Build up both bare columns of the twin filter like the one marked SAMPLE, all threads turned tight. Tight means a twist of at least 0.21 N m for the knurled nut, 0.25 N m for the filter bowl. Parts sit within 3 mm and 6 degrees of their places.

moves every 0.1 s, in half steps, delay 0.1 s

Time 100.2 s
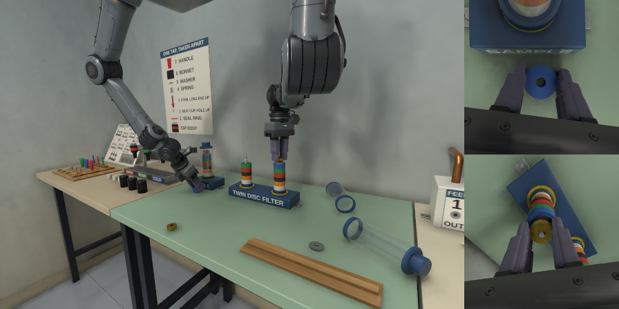C511 R540545441500600500405500469026e535483352 L461581478539585536568500427039e389461458

R501500502502606499500
R501500502502606499500
R501500502500608500500
R501500502500608500500
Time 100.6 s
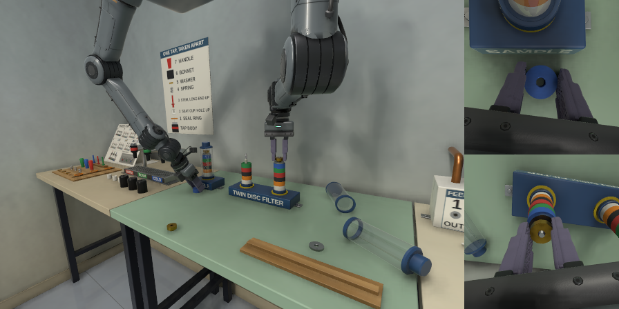C511 R540545441500600500413500549026e535483351 L461581478539585536568500427039e389461458

R501500502500608500500
R501500502500608500500
R501500502500608500500
R501500502500608500500
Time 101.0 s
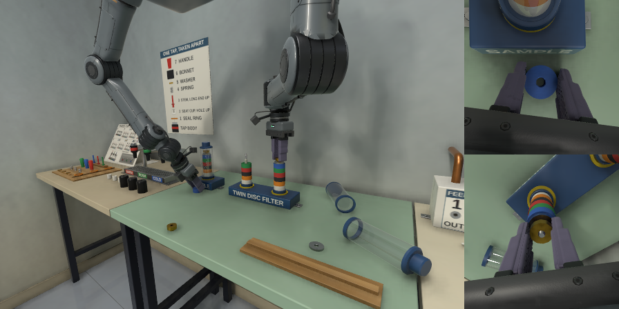C511 R540545441500600500479500598026e536483353 L461581478539585536568500427039e389461458

R501500502500606500500
R501500502500606500500
R501500502500608500500
R501500502500610500500
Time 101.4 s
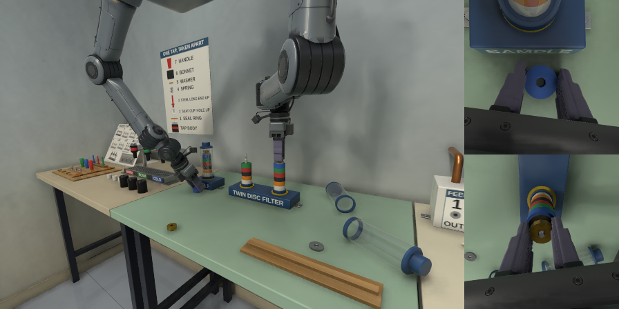C511 R540545442500600500557500582026e535483357 L461581478539585536568500427039e389461458

R501500502500608500500
R501500502500608500500
R501500502500606500500e495496516
R501500502500598500500e498498504
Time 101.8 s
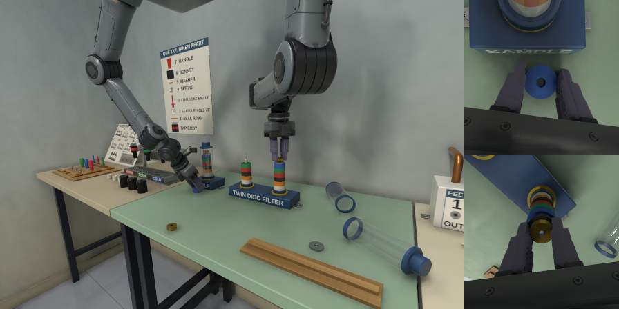C511 R540545442500600500599500513027e534482362 L461581478539585536568500427039e389461458

R502500499500582500500e500498500
R500500500500548500500
R500500500500516500500
hold
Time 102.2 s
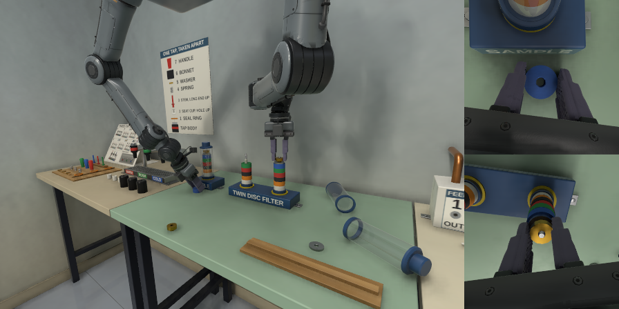C511 R540545442500600500594500465026e534482362 L461581478539585536568500427039e389461458

hold
R500500500500502500517 L500482497
L500458497
L506430501
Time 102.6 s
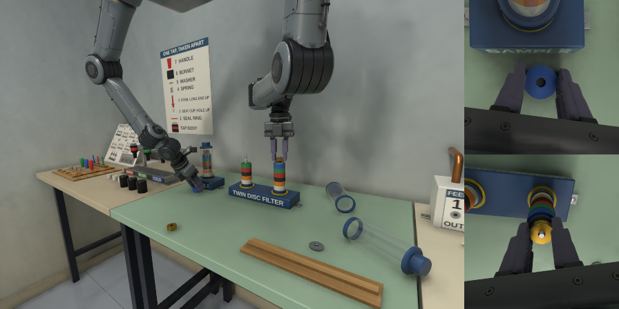C511 R540545442500600500594500465026e534482363 L462578477539585536568500427039e386458459

L514410499500502500500
L531404492500506500500
L549408486500510500500
L570422480500514500500
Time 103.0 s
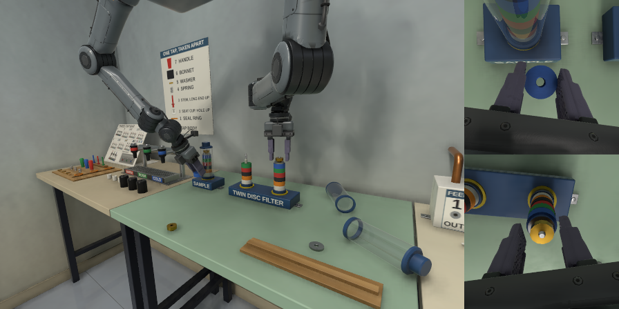C511 R540545442500600500593500464043e534482363 L466558476540585535566500425039e381449465

L586434478500516500500
L595448477500518500500
L601456475499518498500
L601460472499518498500
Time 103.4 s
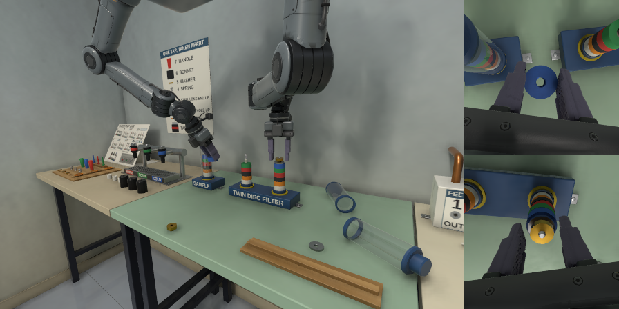C511 R540545442500600500593500464043e534482363 L486544471544585530556500417039e386453467

L600462473500520500500
L594464475500520500500
L583470478500516500500
L556492485500510500500
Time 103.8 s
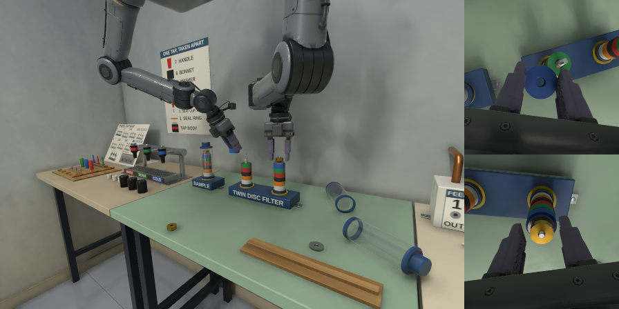C511 R540545442500600500593500464043e534482363 L507536465548585523543500410039e398461468

L531514492499506498500
L512514496
hold
hold
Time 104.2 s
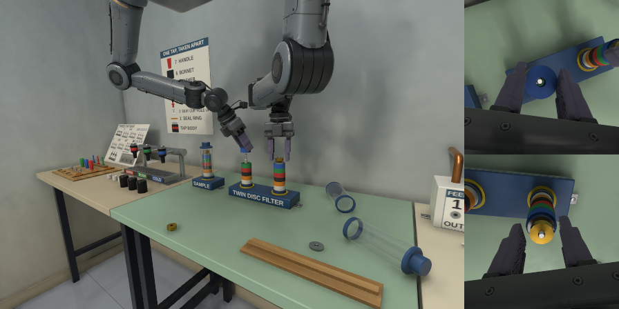C511 R540545442500600500593500464043e534482363 L514537463549585521540500408039e402463468

L500516500
L499532498501500502500
L499538498
L500538500500500500513
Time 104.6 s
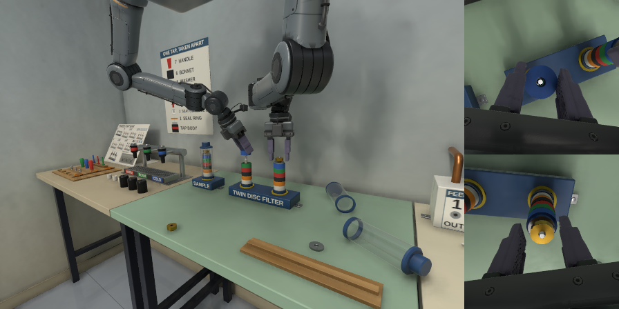C511 R540545442500600500593500464043e534482363 L514542463548585521539500408039e403465467

L501532502e506510488
L500524500
L499512498
hold
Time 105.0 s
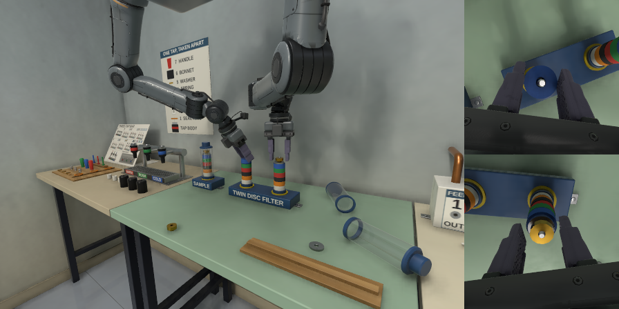C511 R540545442500600500593500464043e534482363 L514548463548585521540500408052e405466465

hold
hold
hold
R500500500500454500500 L482492493
R500500500500406500500 L462486483500500500488
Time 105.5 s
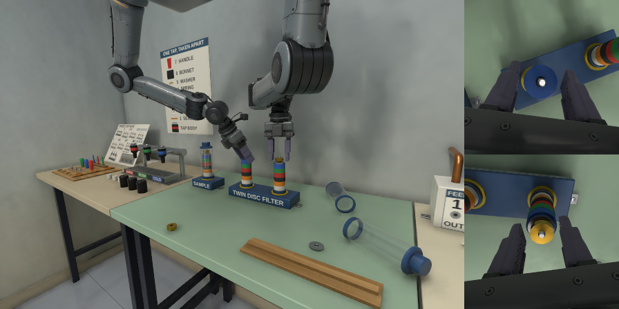C511 R540545442500600500598500478043e534482362 L512548463549585521540500408052e403466465

R499500498500392500500 L441488464498496504500
R499500498500392500500 L430492450495490506500
R500500497500394500500 L428510434490482510500
R500500500501394502500 L429530425486476515500
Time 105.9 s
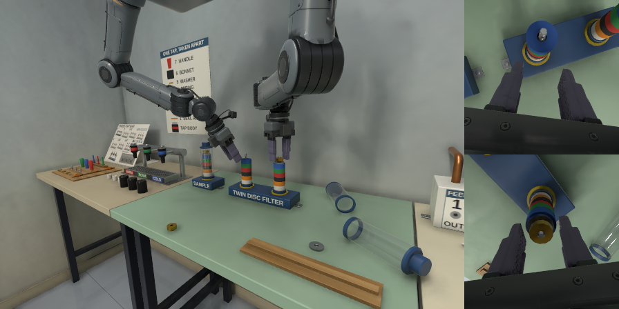C511 R540545442500600500582500558043e536483356 L498547452543588521547498412040e394462462

R502500499501394502500 L432538419485474516500
R500500500500392500500 L435540419485474516500
R500500500500392500500 L435540419485474516500e490514450
R500500500500394500500 L433540420486474515500e489514448
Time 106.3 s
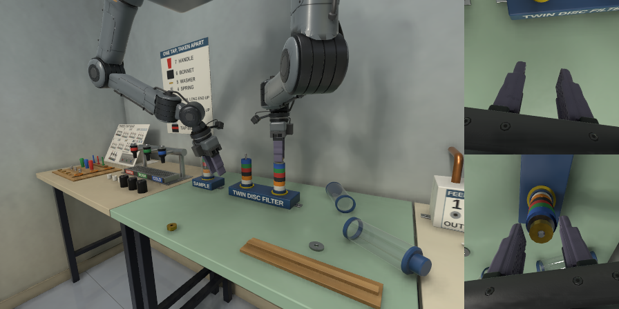C511 R540545442500600500511500599043e536483353 L483556434527595517564495423040e392465452

R499500498501394502500 L432538419485474516500e490512450
R500500500501394502500 L433538420485474516500e490508450
R500500503500394500500 L435538419485474516500
R500500500500394500500 L435538419486474518500
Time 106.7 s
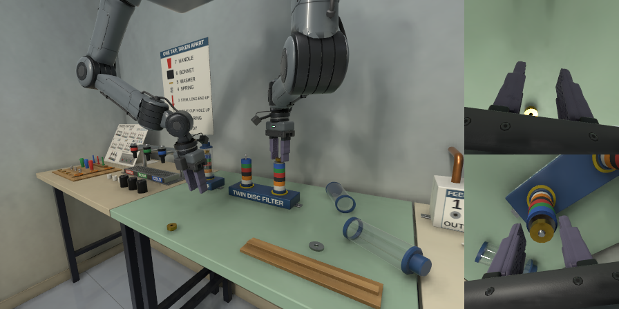C511 R540545442500600500434500575043e535483351 L467564416513599509579496439040e389467441

R500500500500394500500 L438534424486476515500
R500500500500392500500 L446530431487478512500
R500500503500394500500 L457524450491484512500
R501500502500394500500 L474516465493490508500
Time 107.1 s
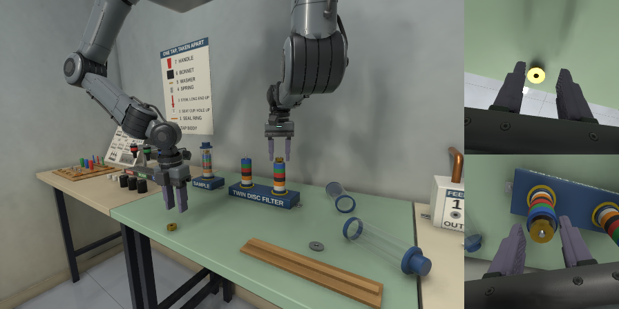C511 R539545442500600500400500502043e535483352 L455571401501600502588500453040e388467431

R503500500500392500500 L488508484495494504500
R500500500500394500500 L495502496
R498498501500394500500
R500500500498394501500e503498530
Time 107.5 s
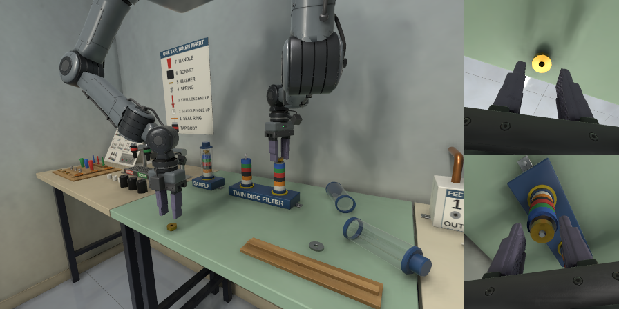C511 R540545442500600501432500427043e536483355 L454572398500600500589500455040e387467430

R500500500498394501500
R501496502500404500500
R499482498500442500500
R501466494499480498503
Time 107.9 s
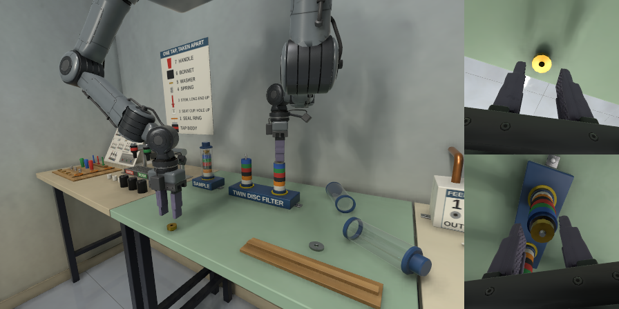C511 R540543442500600500491500400043e534482361 L454572398500600500589500455040e387467430

R502460473500496493500
R507464450500496487500e466502448
R513494428500492483500e520504420
R515524416500490480500e582500406
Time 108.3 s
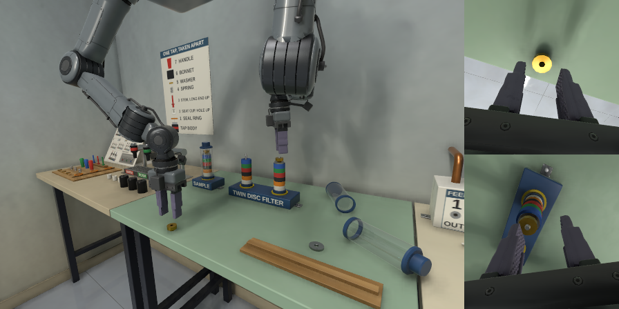C511 R541537432508600501497501400046e530483351 L453572398500600499589500455040e387467430

R516536411502490479500e627488413
R514538412503490480500
R513536418502490483500
R513534423501492484500 L501500502
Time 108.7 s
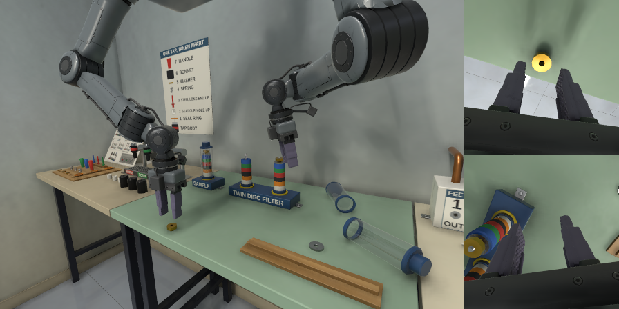C511 R544545413524597504506503400046e562477336 L454572398500600499589500455040e387467430

R511534427499492486500
R512532429499492486500
R512532429501492484500
R512532426501492484500
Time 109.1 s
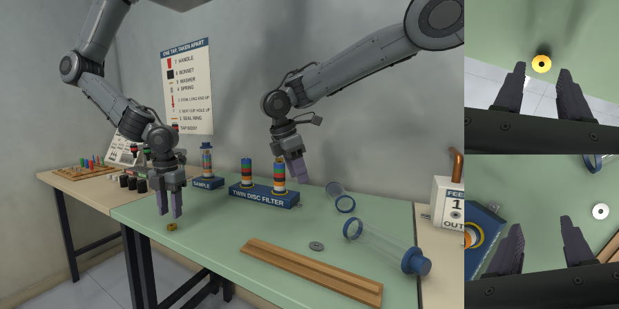C511 R546551397536593507513502401046e586465344 L454572398500600500589500455040e387467430

R515532426501492484500
R513536423501492484500
R511544422500492483500
R509554428498492484500
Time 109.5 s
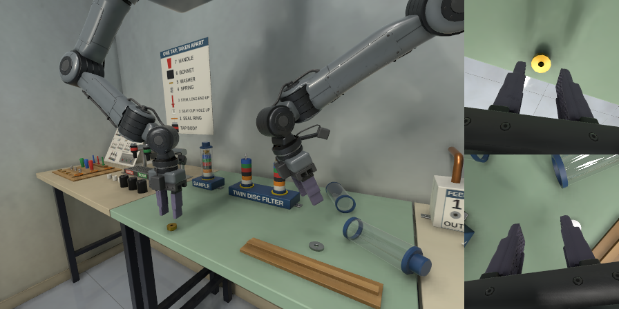C511 R550560380547588511519502402046e593460359 L454572399500600500589500455040e387467430

R506562448499494488500
R504560472501496494500
R502548489
R500530497
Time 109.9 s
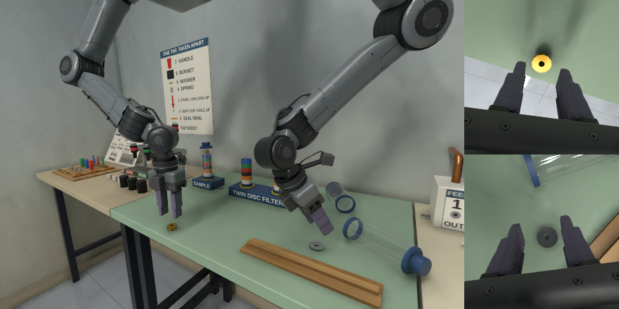C511 R551572373552585513523501403046e586464369 L454572399500600500589500455040e387467430

hold
hold
R500500500
hold
R500508500
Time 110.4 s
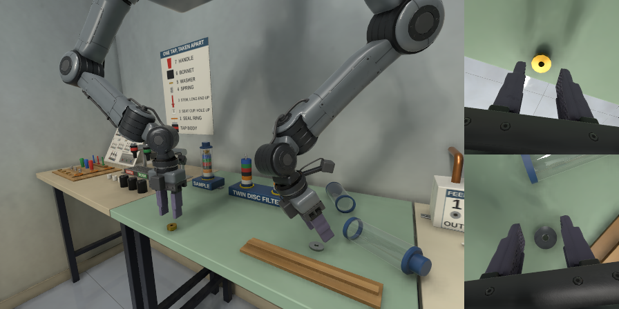C511 R551574373551585512523500403046e585465369 L454572399500600500589500455040e387467430

R500524500
R499534498
R499532498
R499522498497500500500
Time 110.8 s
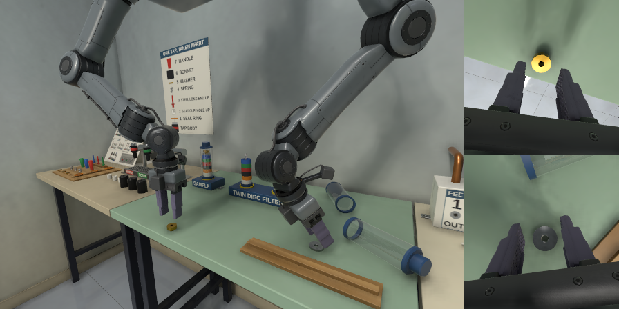C511 R551579373552585512523500403046e581467372 L454572399500600500589500455040e387467430

hold
R500502500500500500500
hold
R500500500500500500460
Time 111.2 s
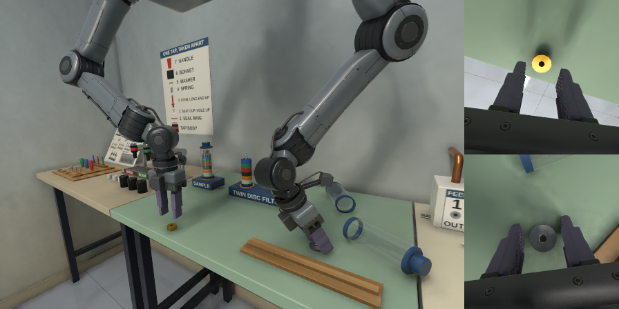C511 R551582372552585512523500403046e580468371 L454572399500600500589500455040e387467430

R498500501500500500460
R500502500500500500460
R500500500500500500460
R502500499500500500490
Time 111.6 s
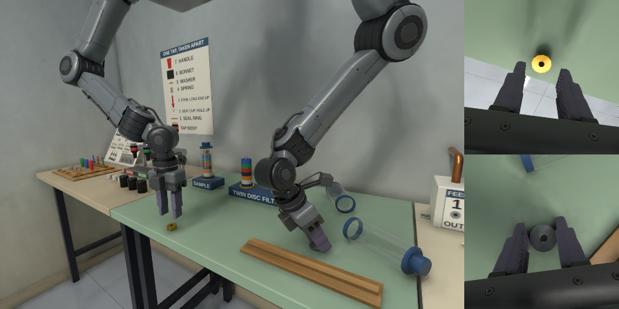C511 R550582373552585512523500403033e580468372 L454572399500600500589500455040e387467430

R502500499500500500490
R500500500500500500490
hold
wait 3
R500480503 L500512500
